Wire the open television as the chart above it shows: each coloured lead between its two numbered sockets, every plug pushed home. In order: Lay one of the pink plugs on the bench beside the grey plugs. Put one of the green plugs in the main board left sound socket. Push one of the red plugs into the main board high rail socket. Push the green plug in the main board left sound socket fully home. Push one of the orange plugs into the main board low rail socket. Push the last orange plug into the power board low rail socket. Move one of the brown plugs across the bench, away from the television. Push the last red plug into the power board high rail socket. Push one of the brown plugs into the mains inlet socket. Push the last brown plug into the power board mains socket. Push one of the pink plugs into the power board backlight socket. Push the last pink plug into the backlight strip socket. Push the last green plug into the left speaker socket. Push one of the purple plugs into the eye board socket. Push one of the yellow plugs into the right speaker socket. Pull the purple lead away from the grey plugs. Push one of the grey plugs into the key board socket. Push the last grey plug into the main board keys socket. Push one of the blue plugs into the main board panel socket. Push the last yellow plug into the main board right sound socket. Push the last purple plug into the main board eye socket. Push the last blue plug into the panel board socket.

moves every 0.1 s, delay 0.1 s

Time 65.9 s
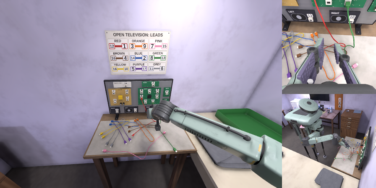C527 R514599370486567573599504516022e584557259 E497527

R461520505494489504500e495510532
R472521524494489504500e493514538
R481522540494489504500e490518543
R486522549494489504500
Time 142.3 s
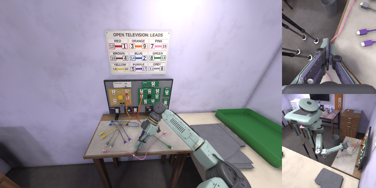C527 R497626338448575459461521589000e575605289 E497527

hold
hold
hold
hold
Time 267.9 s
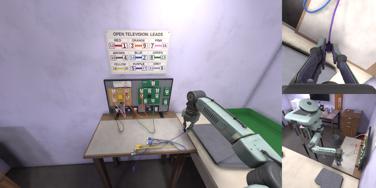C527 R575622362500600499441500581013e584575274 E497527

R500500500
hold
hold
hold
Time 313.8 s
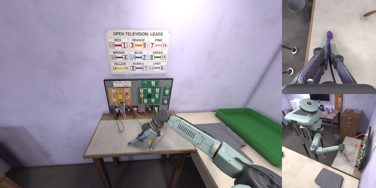C527 R493632348433574493490500599005e584588277 E497527

hold
hold
hold
R500497500e500496500
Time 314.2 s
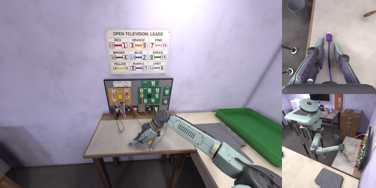C527 R493632348433574493490500599021e584588277 E497527

R500491500e501491499
R504483500500499500500
R510475498499497500500
R520474497497490499500
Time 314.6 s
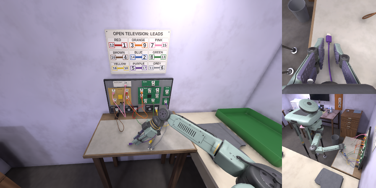C527 R494627348433574493489500599022e584585277 E497527

R532481496494481497500e493487516
R540488495492473496500e488488527
R543493494491466494500e483488534
R539500493492467494500e481489535
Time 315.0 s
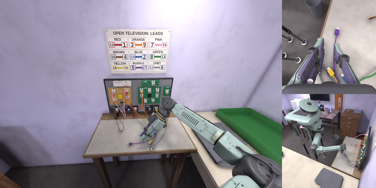C527 R506619346440575472466508594022e581580282 E497527

R531507494493472494500e483485527
R522510496495480495500e487486519
R511511498498490496500e493492510
R504510499e498499503
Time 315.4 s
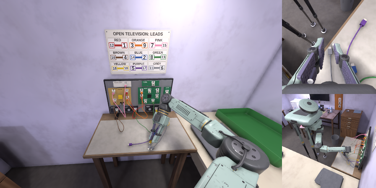C527 R519621344462575445434519572022e575576293 E497527

R501505500500499499500
hold
hold
hold
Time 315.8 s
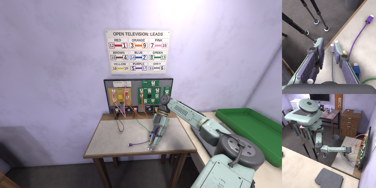C527 R520623344465575444432521570022e574575294 E497527

hold
hold
hold
hold
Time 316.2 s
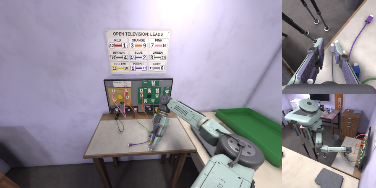C527 R520623344465575444432521570022e574575294 E497527

hold
hold
R501503500507498497496
R502507500515496494500
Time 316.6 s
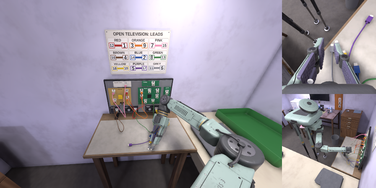C527 R520623344465575444432521570022e574575294 E497527

R503511499523496490500e513485474
R504514500529496488500e515485468
R504515500527497489500e514489468
R504516501522498491500e511495474
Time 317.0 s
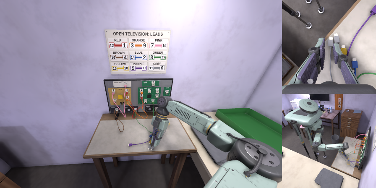C527 R522628344479592468430509570018e579571285 E497527

R504514502513499495500e506499485
R503510503
R501505502
hold
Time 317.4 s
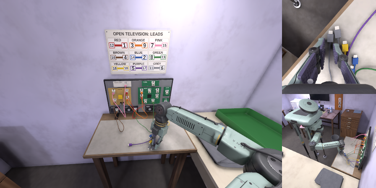C527 R523633345488599488428500570018e582570278 E497527

R499500500
R497500500
R496501498
R496501496500500500482
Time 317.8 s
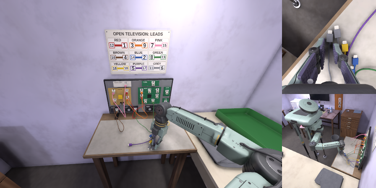C527 R522634345488599488429500570018e582570278 E497527

R497500497
hold
hold
hold
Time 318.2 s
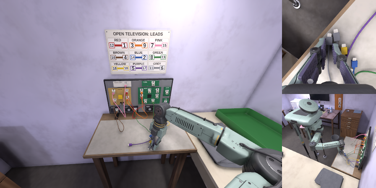C527 R521634344488599488429500570014e582570278 E497527

hold
R500499500
R501493501
R502485501
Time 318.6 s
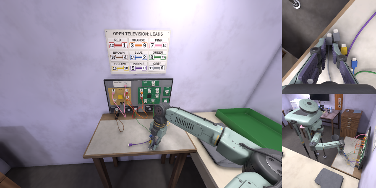C527 R521634344488599488429500570013e582570278 E497527

R502481501
R501482502e499489498
R501489501
hold
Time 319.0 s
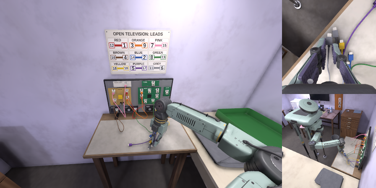C527 R522626345488599488429500570013e581567278 E497527

hold
hold
R500493501500506500500
R502485502500513500500
R507474506501524500500e500484489
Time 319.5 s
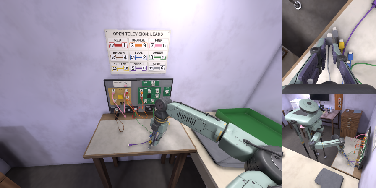C527 R522625345488599488431500572013e581566277 E497527

R513466510500534501500e499478486
R522461516500540501500e498474484
R527462521501541501500e497478487
R530461527502542501500e498489494
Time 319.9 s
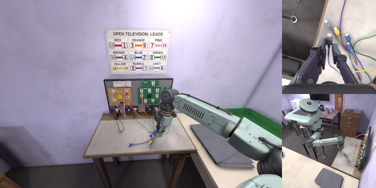C527 R527612349483598495469499595013e581557272 E497527

R529463529501542501500e497493501
R527464533501543500500e495494509
R525465534501542499500e493496515
R525466536501542499500e490494519
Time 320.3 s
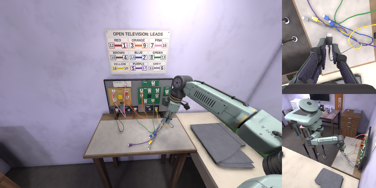C527 R539596361483598508530498595013e579553272 E497527

R524467538502543499500e485486522
R516473541502542499500e482489528
R510479545502542499500
R507487546501540498500e474494538
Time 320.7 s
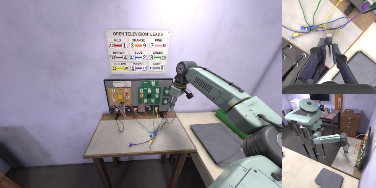C527 R549582377491598518580496560013e574549282 E497527

R507492543501537498500e473499539
R506498538501528498500
R506500533501518498500
R503501524501508499500
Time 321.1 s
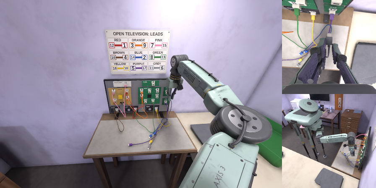C527 R552577394502598519599495511013e562548298 E497527

R500501515501502499500
R499501508
hold
hold
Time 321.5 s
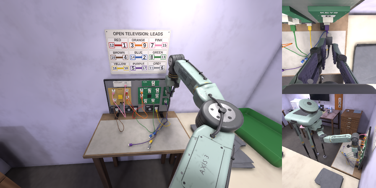C527 R553578402505598520600494504013e556549305 E497527

hold
hold
hold
hold
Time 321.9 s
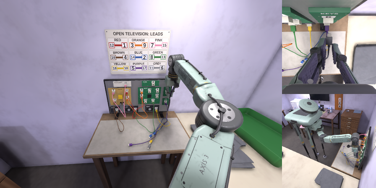C527 R553578402505598520600494505013e556549305 E497527

hold
hold
hold
hold
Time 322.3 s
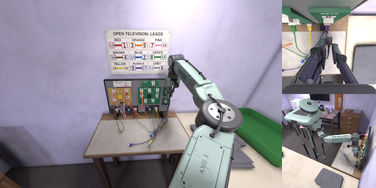C527 R553578402505598520600494505013e556549305 E497527

hold
hold
R500500502
R499501504500500501500
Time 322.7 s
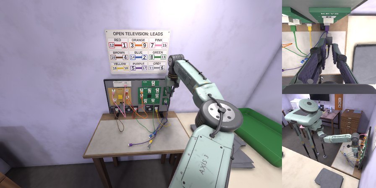C527 R553578402505598520600494505013e556549305 E497527

R498501505
R499501506501500501500
R500500506
R500500506
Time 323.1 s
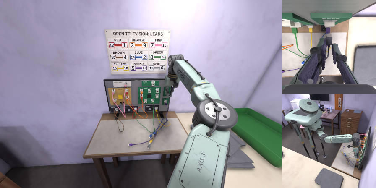C527 R552578404504598520600495505013e555549307 E497527

R499500506
R500500505
R500500505
R500500505
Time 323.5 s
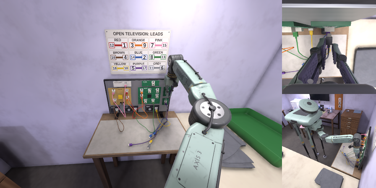C527 R552578406503598521600496505013e553550309 E497527

R500500505
R500500505
R500501505
R500501506
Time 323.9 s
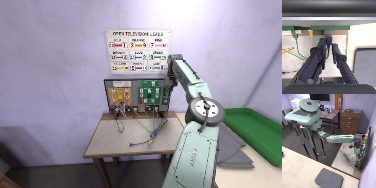C527 R552578408503598520600496505013e550550311 E497527

R500501507
R500501508
R500502508
R500502507
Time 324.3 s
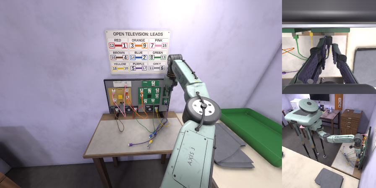C527 R552578409503598520600496505013e548550313 E497527

R500502507
R500502508
R499502509
R499502510
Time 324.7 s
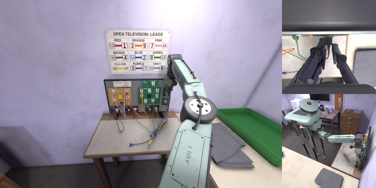C527 R552578410503598519600496505013e547550314 E497527

R499502510
R500502502500500500500
R500502501502500500500
hold
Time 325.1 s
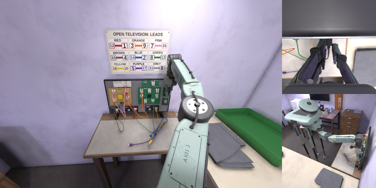C527 R552577410503598518600496505013e545550315 E497527

hold
hold
hold
hold
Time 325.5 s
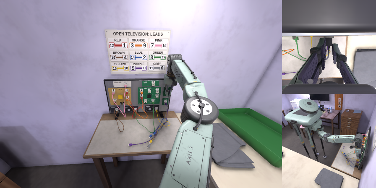C527 R552578409504598520600495505013e548550313 E497527

R499502502501500500510
R499502502501500500507
R499502501
R499502500
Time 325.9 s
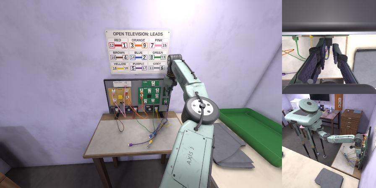C527 R552578409504598520600495505018e548550313 E497527

R499501499
R500501499
hold
hold
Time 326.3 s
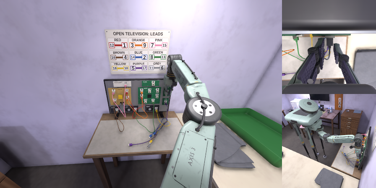C527 R552578409504598521600495505020e549551312 E497527

R500500500500500500480
hold
hold
hold
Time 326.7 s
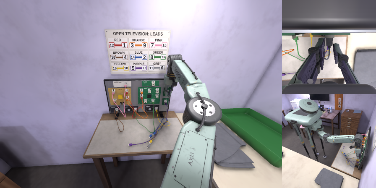C527 R552578409504598521600495505016e549551312 E497527

hold
hold
hold
hold
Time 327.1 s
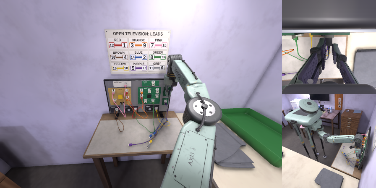C527 R552578409504598521600495505013e549551312 E497527

hold
R499501502501501500500
R499501503
R499501504
R499502505
R499502506
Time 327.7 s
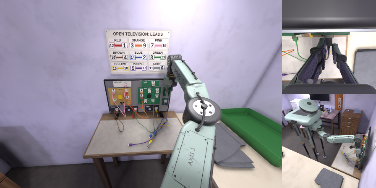C527 R552578409504598521600495504013e549551312 E497527

R499502508
R499502509
R499502510
R500502502500500500500
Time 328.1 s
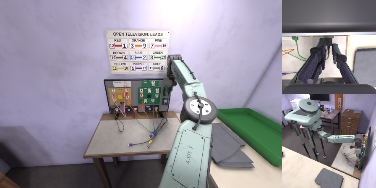C527 R552578410504598519600495504013e547551314 E497527

R500502501501500500500
hold
R499502502501500500500
hold
